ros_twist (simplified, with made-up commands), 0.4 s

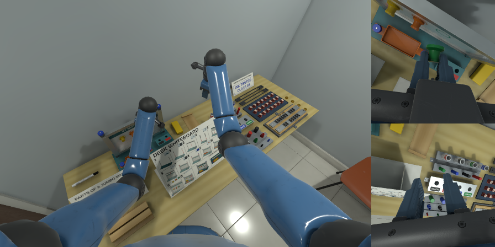R 718 -107 395, 29 0 -96, 84 -48 26, 33. L 622 228 248, 24 33 -91, 81 -58 0, 17. Base. Head 0 52. Camera 106 0 918, 62 0 -78, 0 -100 0

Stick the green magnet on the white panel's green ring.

right_twist: {linear: {x: 0.000, y: 0.000, z: 0.000}, angular: {x: 0.00, y: 0.00, z: 0.00}}
right_gripper: {position: 0.033}
left_twist: {linear: {x: 0.004, y: 0.003, z: -0.035}, angular: {x: 0.07, y: -0.06, z: -0.14}}
left_gripper: {position: 0.016}
cmd_vel: {linear: {x: 0.000, y: 0.000}, angular: {z: 0.000}}
head: {pan: 0.00, tilt: 0.00}
